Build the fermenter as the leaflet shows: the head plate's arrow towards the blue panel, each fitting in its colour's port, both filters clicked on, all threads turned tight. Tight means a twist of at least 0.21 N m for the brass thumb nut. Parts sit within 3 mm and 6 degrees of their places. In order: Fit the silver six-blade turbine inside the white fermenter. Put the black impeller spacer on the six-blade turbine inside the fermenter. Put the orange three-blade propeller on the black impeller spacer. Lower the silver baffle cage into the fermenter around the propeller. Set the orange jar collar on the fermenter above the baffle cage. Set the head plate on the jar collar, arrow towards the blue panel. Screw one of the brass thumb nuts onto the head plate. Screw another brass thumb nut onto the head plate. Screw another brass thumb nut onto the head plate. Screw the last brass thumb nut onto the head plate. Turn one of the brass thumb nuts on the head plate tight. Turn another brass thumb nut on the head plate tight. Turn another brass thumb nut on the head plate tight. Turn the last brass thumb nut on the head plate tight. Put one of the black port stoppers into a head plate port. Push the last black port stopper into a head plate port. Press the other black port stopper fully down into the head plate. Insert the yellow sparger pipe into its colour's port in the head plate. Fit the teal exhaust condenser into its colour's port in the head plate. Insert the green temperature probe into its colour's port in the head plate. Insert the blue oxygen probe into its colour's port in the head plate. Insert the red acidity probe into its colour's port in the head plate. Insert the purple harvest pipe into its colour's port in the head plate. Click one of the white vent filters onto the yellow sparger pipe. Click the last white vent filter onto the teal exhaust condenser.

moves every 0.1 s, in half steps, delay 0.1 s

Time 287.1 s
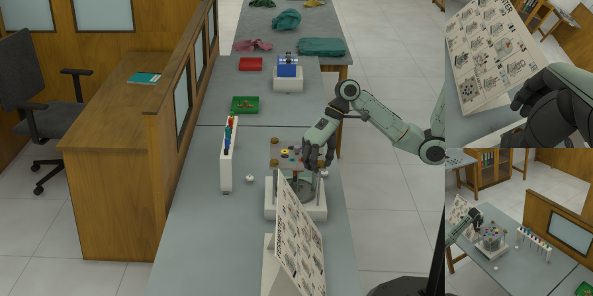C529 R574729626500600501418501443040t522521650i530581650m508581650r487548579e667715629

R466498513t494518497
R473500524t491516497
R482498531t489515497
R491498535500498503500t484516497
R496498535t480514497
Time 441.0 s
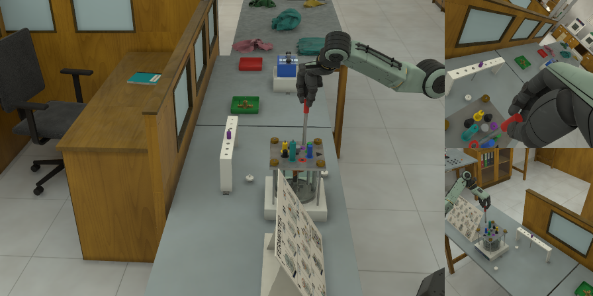C529 R563678640498600507474493596008t520542648i530570650m508570650r487552568e654654625

R501546502
R500524500
hold
hold
hold
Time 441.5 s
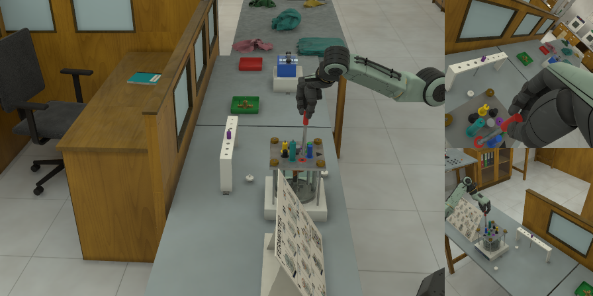C529 R564686640498600506475493596008t520542648i530570650m508570650r487552568e656661625

R497504505500500497500
R491512511503500495500
R494516511
R497516505
R498516501500500500500
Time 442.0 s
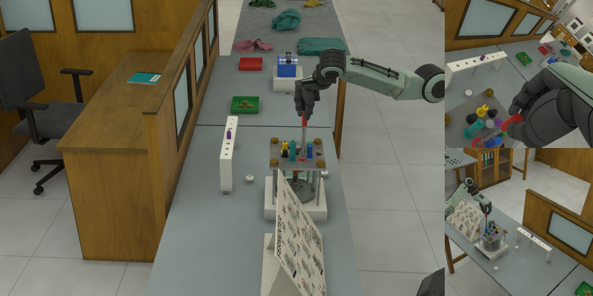C529 R562689642500600508474492596008t520542648i530570650m508570650r487552568e655658626

R502512499
R502506499
hold
hold
hold
R500500500
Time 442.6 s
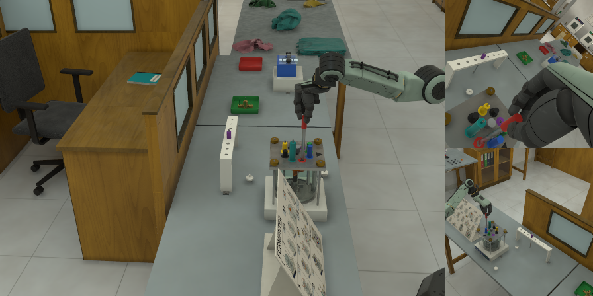C529 R562691642500600508474492596008t520542648i530570650m508570650r487552568e655659626

R499502498
R500504500
R500506500
R500508500
R500508500
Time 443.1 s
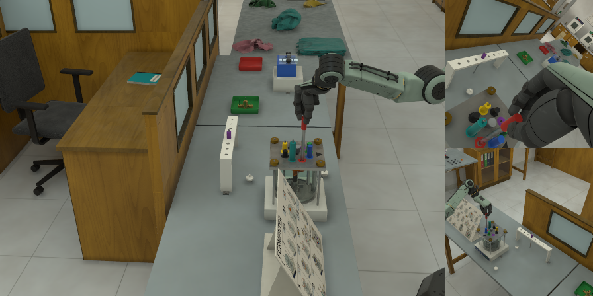C529 R562692642500600508475492596008t520542648i530570650m508570650r487552568e656659626

R500508503
R498506507
hold
hold
hold
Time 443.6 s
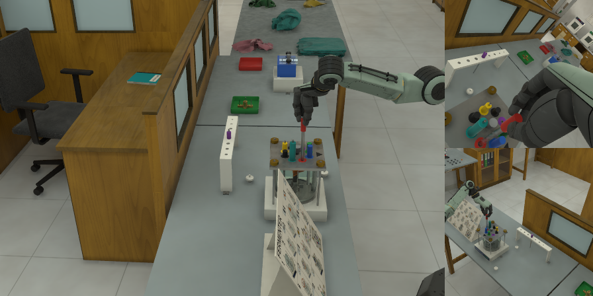C529 R562694643501600508474493596008t520542648i530570650m508570650r487552568e656660626

R501520502
R503542503
R500558503
R498560501
R500562500
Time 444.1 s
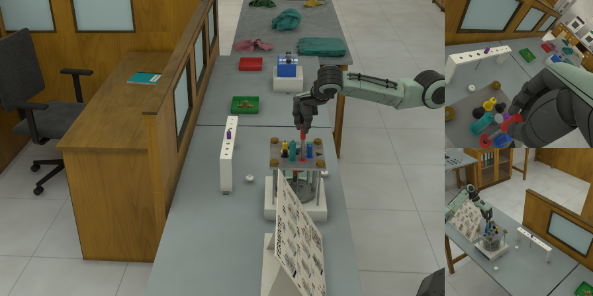C529 R562704643501600508474493596008t520542648i530570650m508570650r487552568e657663627

R500562500
R502558499
R503554500
R500542500
R500530500
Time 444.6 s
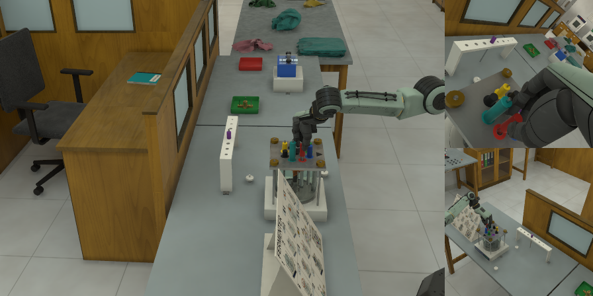C529 R562720643501600508474493596008t520542648i531570650m508570650r487552568e658668627

R502516496
R502510493t501508498i499495499m500496498
R502504496t500503499i500498499m500499499
Rt500499500i500501500m500501500
R500504497
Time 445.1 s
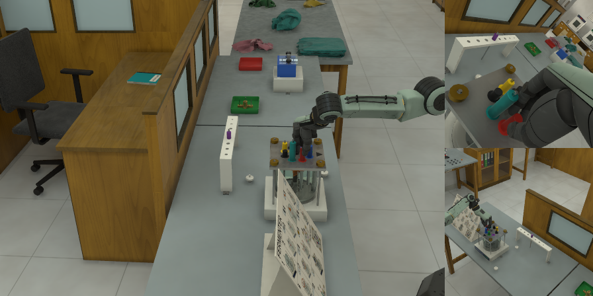C529 R562723643500600508475492596009t519542648i531570650m508570649r487552568e658669627

Rt500499500i500501500m500501500
Rt500499500i500501500m500501500
Rt500497500i500503500m500504500
Ri500504500m500504500
Ri500503500
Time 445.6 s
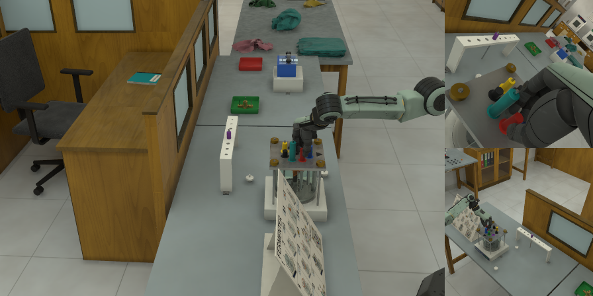C529 R562723642500600508474492596015t519539648i531573650m508573650r487552568e658669627

Ri500501500m500502500r500498504
R500498500r500499506
R500492500t500499500r500499506
R500484500r500499507
R501476502r500499506
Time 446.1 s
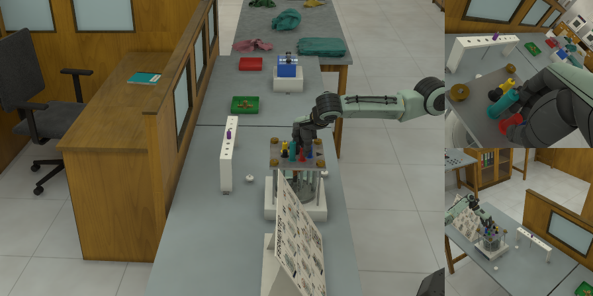C529 R562722642500600508474492596019t519538648i531575650m508576650r487550574e658669627

R501474502r500499505
R500484500
Rr500499501
hold
hold
R500478500
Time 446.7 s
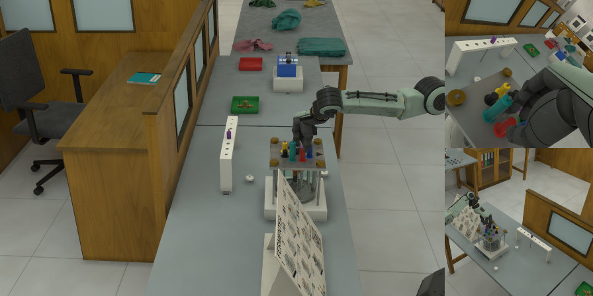C529 R562718642500600508474492596019t519537648i531575650m508576650r487548579e658669627

R500454500
R500432500
R503420500
R500416500
R500426500
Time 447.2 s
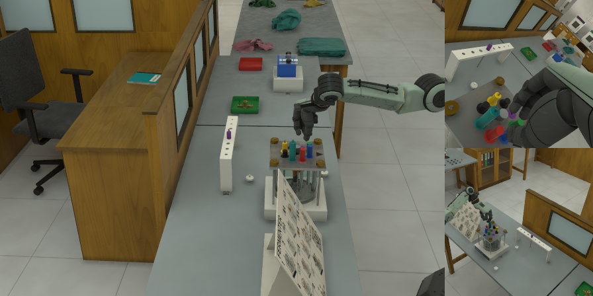C529 R562705642500600508475492596019t519537648i531575650m508576650r487548579e657665626

R500456500
hold
R500500500
hold
hold
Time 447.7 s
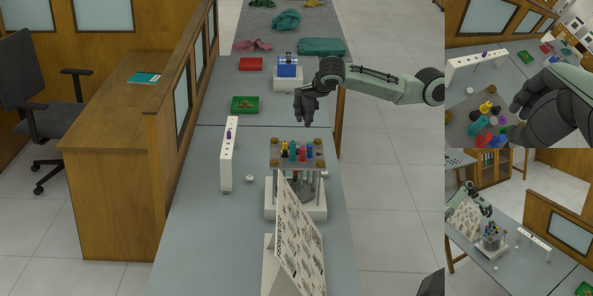C529 R563695642500600508474493596019t519537648i531575650m508576650r487548579e656661626

B505500495
B513500486
B523499476
R493506501 B532499467
B540499460
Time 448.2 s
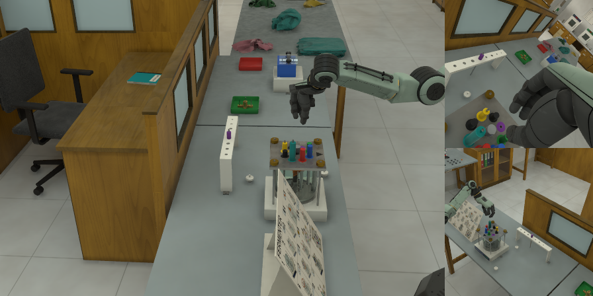C529 R558694649500600508479492597019t519537648i531575650m508576650r487548579e650661628

B547498452
R500500503 B552497445
B556497441
B559497440
B560497438
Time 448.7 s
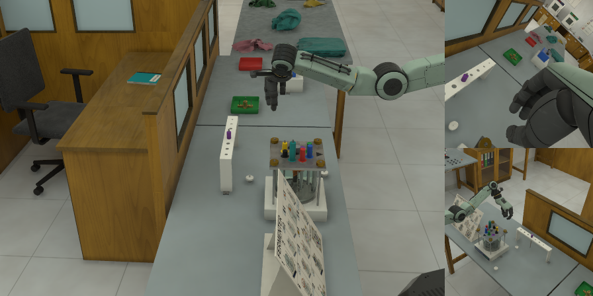C529 R536694679502600508497492600019t519537648i531575650m508576650r487548579e623661642

B560496437
B558497439
B554497445
B549497449
B543498455
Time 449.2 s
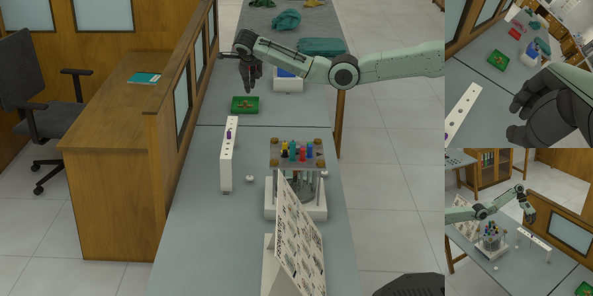C529 R517695721504600507520493598019t519537648i531575650m508576650r487548579e594661664

B535498465
R502498496 B527499472
B518499482
R502496496 B509499492
R502496496
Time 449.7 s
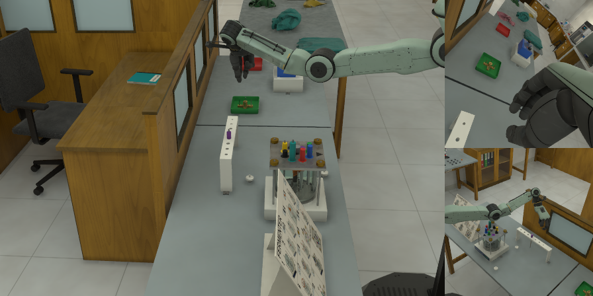C529 R512695745505600506533493594019t519537648i531575650m508576650r487548579e580661679

hold
hold
hold
hold
hold
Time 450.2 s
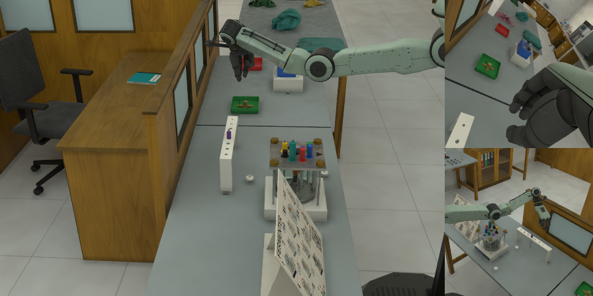C529 R512694745505600506533492594019t519537648i531575650m508576650r487548579e580661680

hold
R497508487500484500500 B500500500
R490518474500468500500
R488526468500462500500
R488524468500462500500
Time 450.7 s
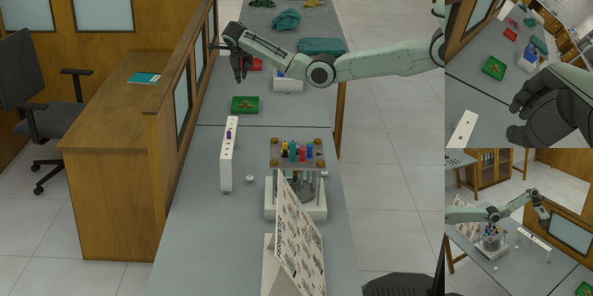C529 R511696743504600507522493597019t519537648i531575650m508576650r487548579e582668678

R489522470500462500500
R489522472500464503500
R488522471500464503500
R488522471500462500500
R488522471500462500500
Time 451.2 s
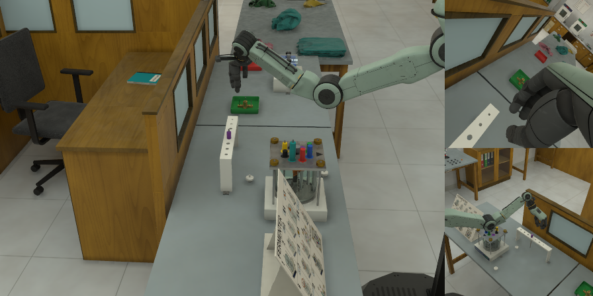C529 R507703735500600508486492599019t519537648i531575650m508576650r487548579e588685673

R489524470498464501500
R489522470498464501500
R489522472498462501500
R489524472498462501500
R489524472498464501500
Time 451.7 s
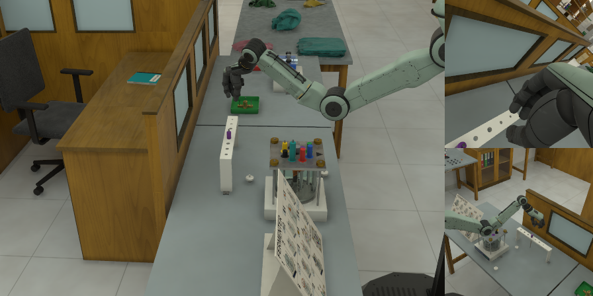C529 R504709727498600507452492587019t519537648i531575650m508576650r487548579e594695671

R488524474498464501500
R488526474498462501500
R490526474498462501500
R492528475498464501500
R492528478498464501500
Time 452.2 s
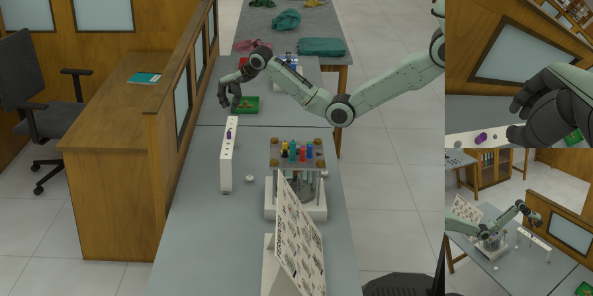C529 R500716719495600505424493565019t519537648i531575650m508576650r487548579e599701671

R491532481498464501500t500497500i500503500m500502500
R495536488498474501500t500495500i500505500m500504500
R499536496500484500500
R500524497499492498500
hold
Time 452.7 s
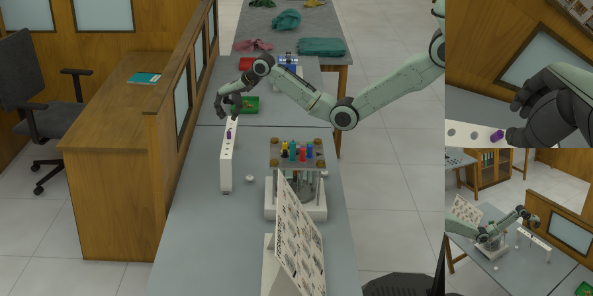C529 R499725715494600504410493542027t519533648i531579650m508579650r487548579e603705672

hold
hold
R502524509
R505548514500500503500
R504554510
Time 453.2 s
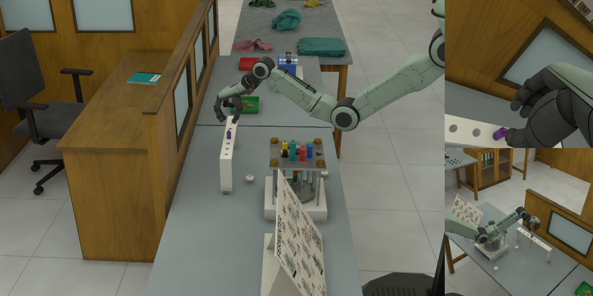C529 R499729716494600503409493541029t519532648i531580650m508580650r487548579e604705672

R501546504
R501538502
R500530500t501501500i500499500m500499500
R500522500t501500500i500501500m501500500
R500518500t501504500i500498500m500498500r500500499
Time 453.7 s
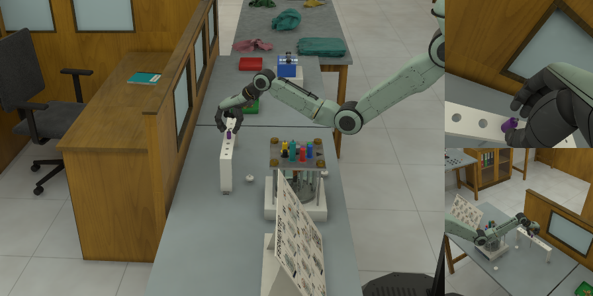C529 R499740717493600503409492541028t519533648i531580650m508580650r487548579e607708672

R500510500t500500501i500499500m500499500r500500501
Ri500499500m499500500
Rt500503499i500498499m500497499r500500499
Rt500502500i500499500m500499500r500501500
Rt500505500i500496500m500496500r500501500
Rm500496501r500500501
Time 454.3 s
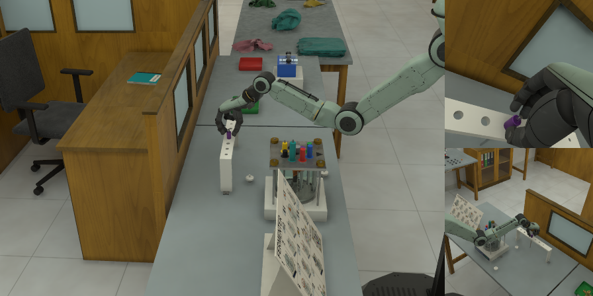C529 R499742717493600503409492541023t520536648i531578649m508577649r487548579e608709671

Rt500504500i500496500
Rt500505500i500496500m500495500
Ri500496500m500495500
Rt500504500i500496500m500495500
Rt499500500i500496500m500499500
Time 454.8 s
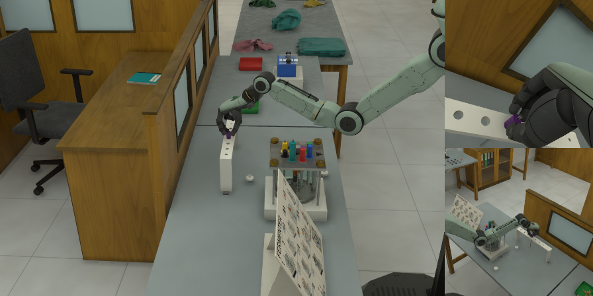C529 R499742717493600503409492541012t520541649i531572650m508571650r487548580e608709671

Ri500498500
Rt500506498m500497498r500500499
Rt501512497i499498499m500494498r500500496
hold
Ri499497498r500500496
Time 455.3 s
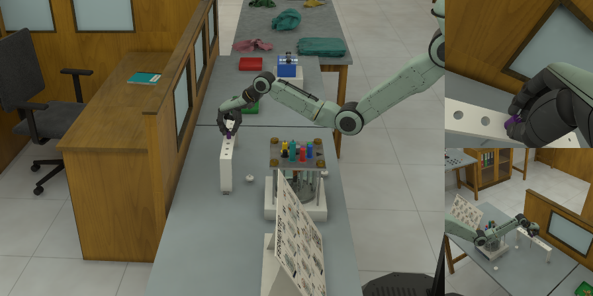C529 R499742717493600503409492541010t519541649i531570650m508570650r487549579e608709671

Rt501509497i499496498r500500497
Rr500500497
R500500500i499496499r500500497
Rr500501497
hold
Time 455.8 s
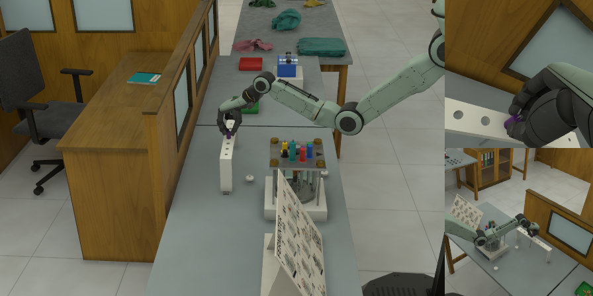C529 R499742717493600503409492541009t520542649i531571649m508570650r487549573e608709671

R500494500r500501497e500492500
R500482500e500482500
R500468500r500501497e500468500
R500458500e498458501
R500448500e498454501
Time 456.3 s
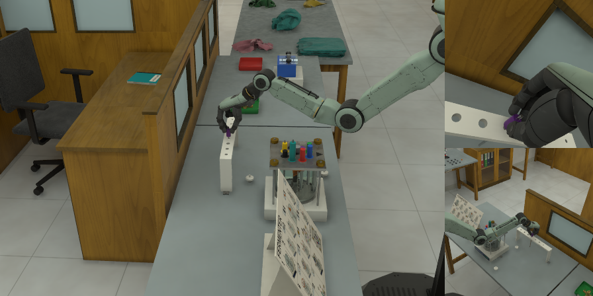C529 R499738717493600503409492541009t520542648i531571650m508570650r487550569e608705671

R502446499r500501499e497454500
R500448500e497454500
R500454500e498456501
R500460500e500458500
R500460500e500458500
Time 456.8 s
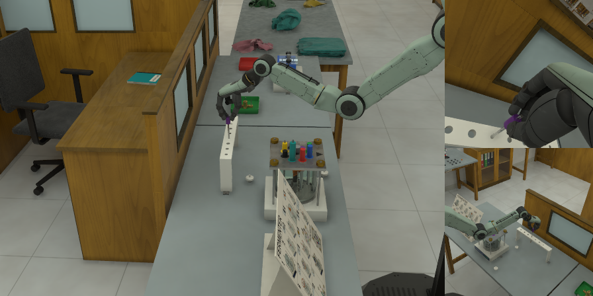C529 R499724717493600503409492541009t520542648i531571650m508570650r487551567e608693672

R500460500e500458500
R500456500e500458500
R502458499e500458500
R500456500e500458500
R500460500e500458500
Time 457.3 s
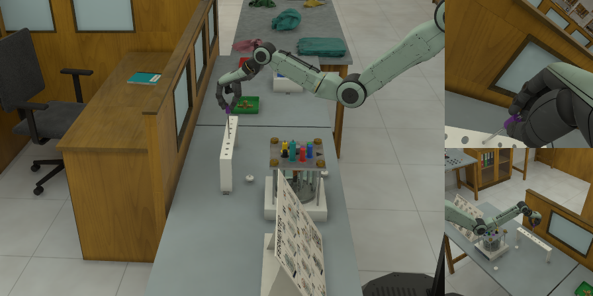C529 R499713717493600503409492541009t520542649i531571650m508570650r487551567e608681672

R500460500m499494497e500458500
R500462500e500458500
R500470500e502460499
R502484499e502476499
hold
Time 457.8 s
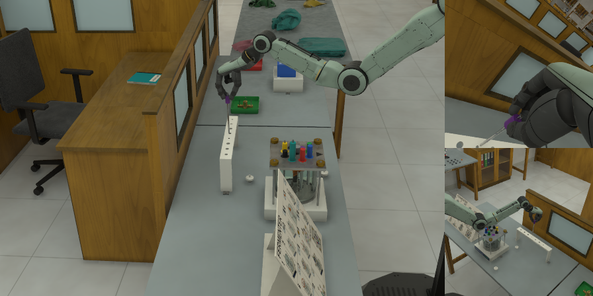C529 R499702717493600503409492541009t520542649i530571650m507569650r487551567e608670672

hold
hold
hold
hold
R519490486500498500500
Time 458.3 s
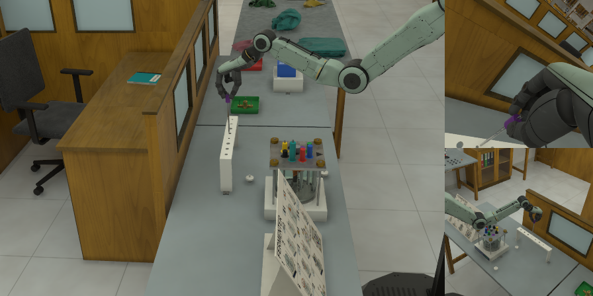C529 R499702717493600503409492541009t520542648i530571650m507569650r487551567e608669671

R539480469500494500500
R557472456500492500500t499509498
R567468446500490500500t499511497i499495499
R573466441499488498500t500512496i499494498m500494497
R573466441500488497500m500493497
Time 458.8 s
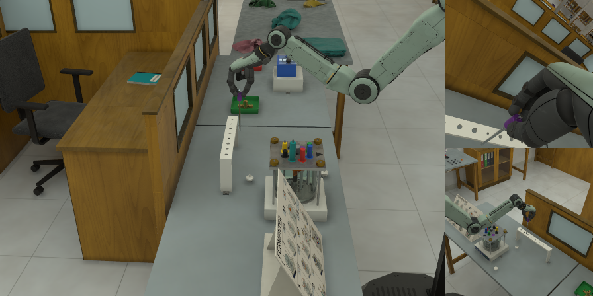C529 R512696706492600503407491535008t520542649i530570650m507569650r487551567e616677667

R572466443500490497500
R572468440497490497500
R574466438497488497500
R575466440499488498500
R573466441499488498500
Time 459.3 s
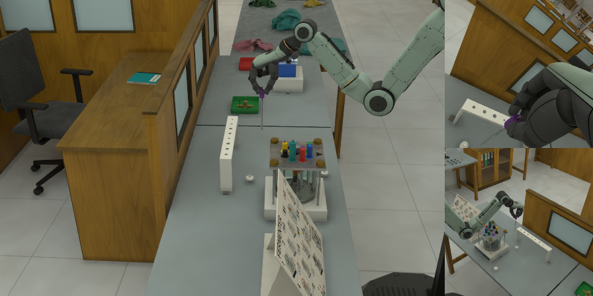C529 R532686690492600502404492526008t520542648i530570649m508569650r487551567e628685660

R573466441497488497500
R573468441499488496500
R575472440500488497500
R576476439499488498500
R576484439497490497500
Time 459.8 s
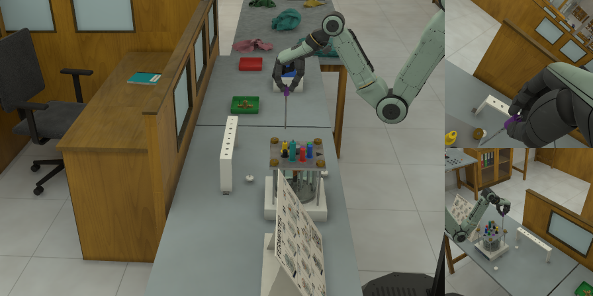C529 R553678674492600502402492516008t520542648i530570649m508569650r487551567e638690655

R569506445497490497500
R557528453499490498500
R534540473499492498500
R515542490
R502528499
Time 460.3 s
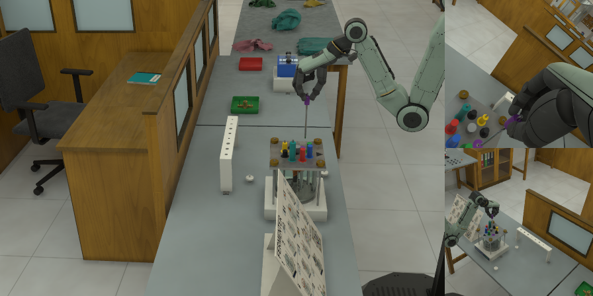C529 R567683663492600501401492508008t520542648i530570649m508569650r487551567e653694648

hold
hold
hold
R493504504
R487510509497500500500
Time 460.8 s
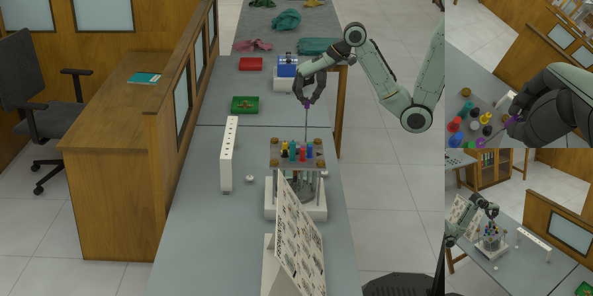C529 R567685663493600500401493508008t520542648i530570649m508569650r487551567e656695647

R487516509
R491520505498500501500
R497518503
R500514500
R502508499
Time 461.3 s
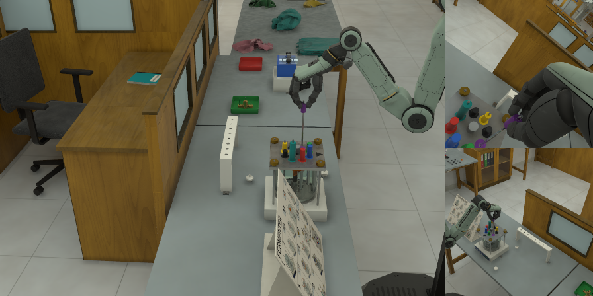C529 R565690665493600498401493508008t520542648i530570649m508569650r487551567e657695647

hold
hold
hold
R498500501
R498502501
R500506500
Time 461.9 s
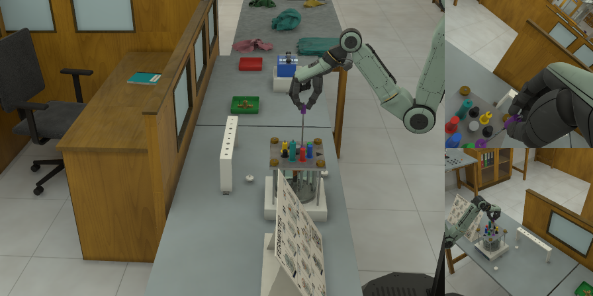C529 R565691665492600499401492508008t520542648i530570649m508569650r487551567e658695646

R500508500
R500508500
R500508500
R504508499
R506504498
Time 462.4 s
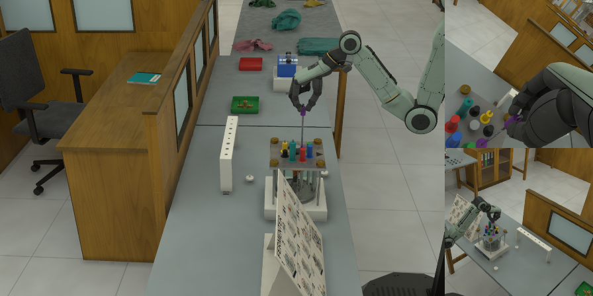C529 R565693665492600499401492508008t520542648i530570649m508569650r487551567e660695646

R504502499t499512497m500494498
hold
hold
hold
hold
